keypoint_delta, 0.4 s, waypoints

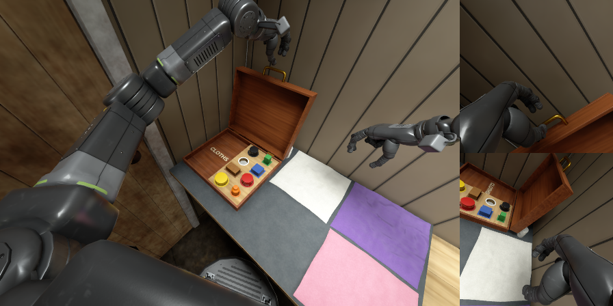R 400 377 316, 0 100 0, -42 0 91, 53, tips 15 13 124, 24 81 126, 6 82 125, -10 40 66, -21 39 59. L 156 193 586, 32 89 32, -63 45 -63, 28, tips 15 -26 124, 24 -68 125, 7 -70 125, -10 -40 66, -21 -39 60. Base. Head 18 48. Camera 1430, 0 75 66, 100 1 0

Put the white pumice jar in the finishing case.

R473554568512501503485500497t500499500i500500500m500499500r500500501l500500500 L509525538492505492498503499t500502500i500499500m500501501r500500501l500500500 B500500500
